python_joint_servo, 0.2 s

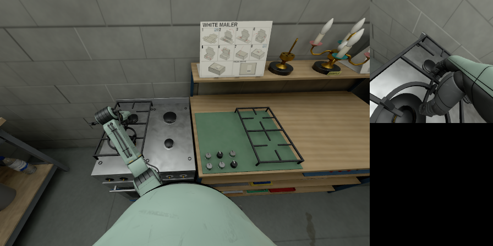R joints -38 31 93 -20 -94 30, 628 364 980, -3 1 -100, 100 3 -2, 79, tips 20 7 149, 32 105 150, 8 105 150, -13 51 67. Torso joints 665. Base. Head -1 50. Camera 110 1 1641, 64 -1 -77, -2 -100 0
arm.servo_j([-0.664, 0.544, 1.628, -0.344, -1.638, 0.517])
arm.gripper.move(0.079)
arm.move_thumb(0.020, 0.007, 0.149)
arm.move_index(0.032, 0.105, 0.150)
arm.move_middle(0.008, 0.105, 0.150)
arm.move_ring(-0.013, 0.051, 0.067)
torso.move(0.665)
base.move(0.000, 0.000, 0.000)
head.move(-0.019, 0.874)

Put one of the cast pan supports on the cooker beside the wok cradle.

arm.servo_j([-0.680, 0.531, 1.605, -0.353, -1.590, 0.546])
arm.gripper.move(0.064)
arm.move_thumb(0.023, 0.054, 0.140)
arm.move_index(0.029, 0.081, 0.148)
arm.move_middle(0.008, 0.080, 0.145)
